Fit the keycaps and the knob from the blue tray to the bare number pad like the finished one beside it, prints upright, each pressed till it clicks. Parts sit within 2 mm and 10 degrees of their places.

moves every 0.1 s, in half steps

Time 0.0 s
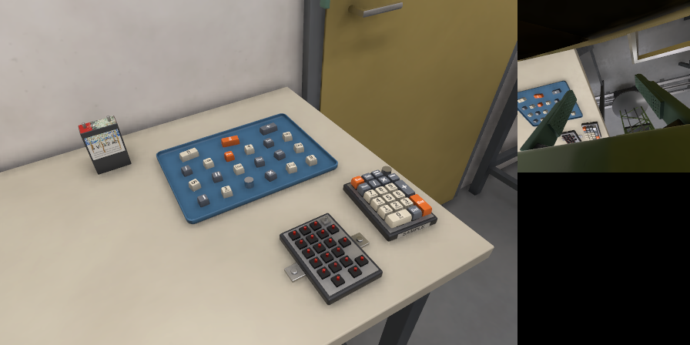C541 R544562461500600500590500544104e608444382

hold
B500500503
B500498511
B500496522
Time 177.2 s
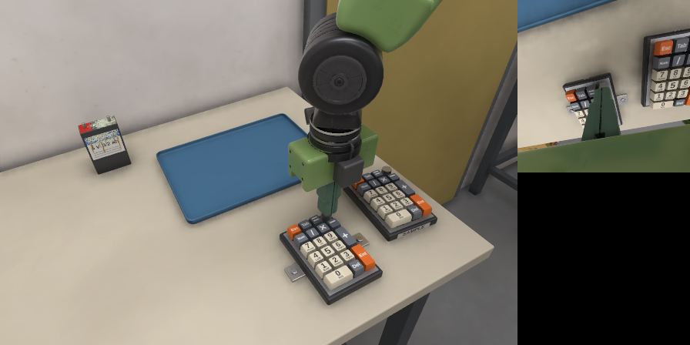C541 R519609350500600500589500545000e581449336

R500500500
R500506500
R500512500
R500516500
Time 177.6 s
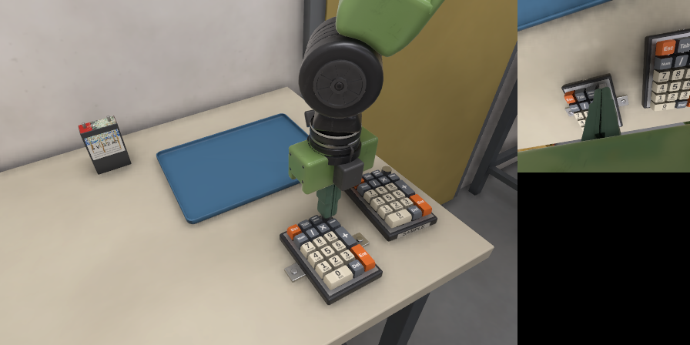C541 R519610350500600500589500545000e580449336

R500518500
R500520500
R500526500
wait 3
R500508500
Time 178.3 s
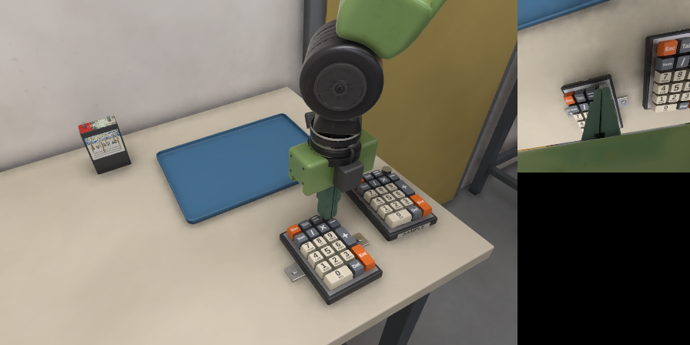C541 R519611350500600500589500545000e579450336

R500488500500500500540
R500472500500500500540
R502458500500500500540
R506442499500500500540
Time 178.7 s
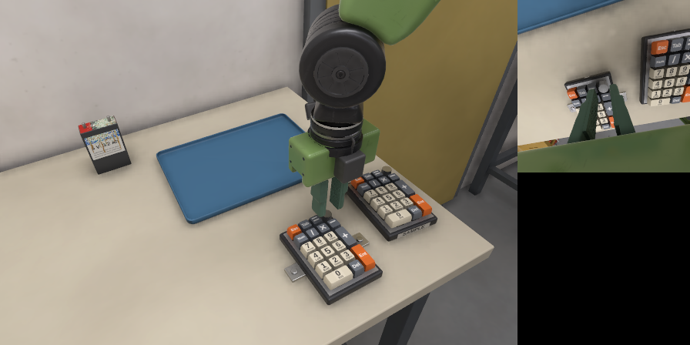C541 R519606350500600500589500545028e584447335

R513426496500500500532
R520416494
R528420493
R536424493
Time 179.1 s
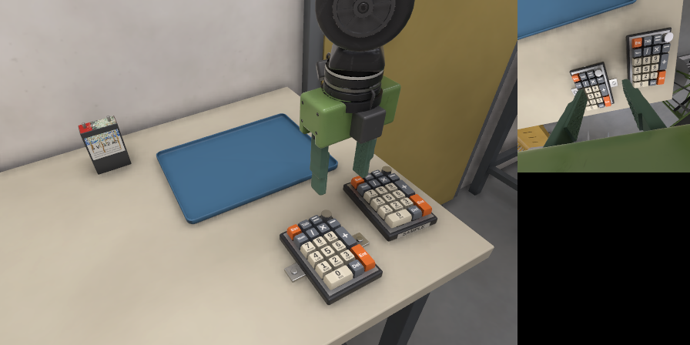C541 R523589349500600500589500545060e598439331

R545430491
R553438488
R558446485
R551462488
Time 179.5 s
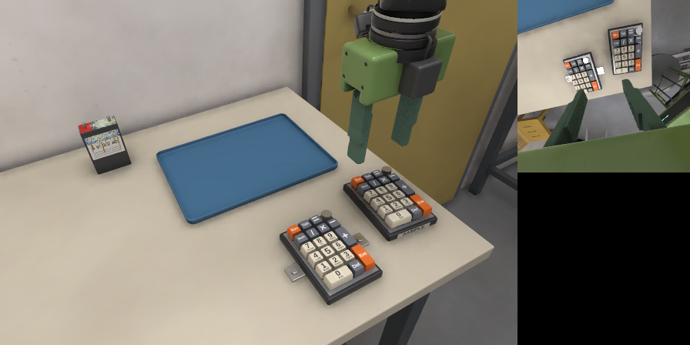C541 R535575347499600500589500545060e616431327

R541478490
R528490493
R515496497
R504500499
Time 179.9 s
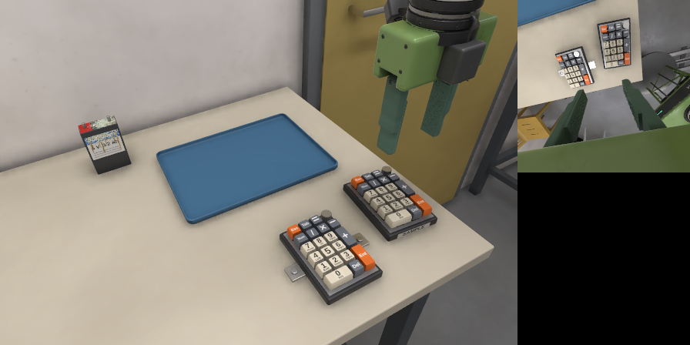C541 R541571345500600500589500545060e623429326

hold
hold
hold
hold
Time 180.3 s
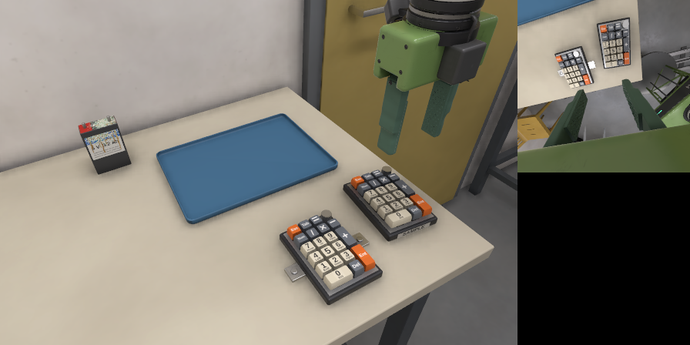C541 R541571345500600500589500545060e623429326

hold
hold
hold
hold
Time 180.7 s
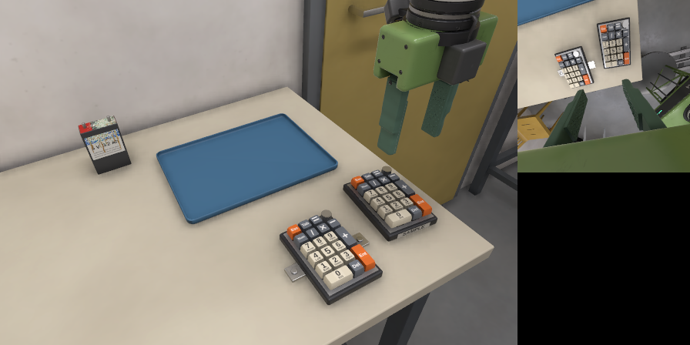C541 R541571345500600500589500545060e623429326

hold
hold
hold
hold
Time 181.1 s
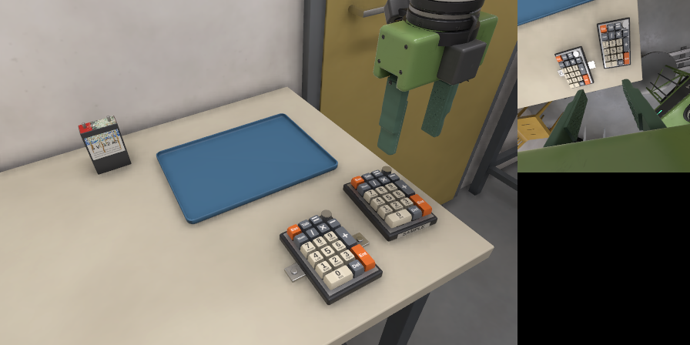C541 R541571345500600500589500545060e623429326

done
